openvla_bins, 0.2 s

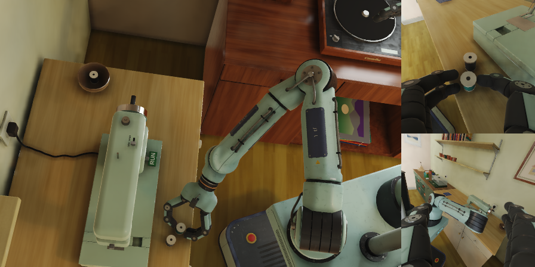R 515 -230 1111, -80 58 -15, -60 -80 4, 152, tips 0 -92 177, 15 90 178, -15 90 178. L -67 309 1406, -47 83 30, -86 -51 9, 33, tips 0 28 159, 15 -27 160, -15 -27 160. Camera 1429, 15 -40 -91

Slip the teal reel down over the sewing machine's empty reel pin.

128 128 128 128 128 128 255 128 128 128 128 128 128 128 128 128 128 128 128 128 128 128 45 128 127 128 128 131 128 128 131 128
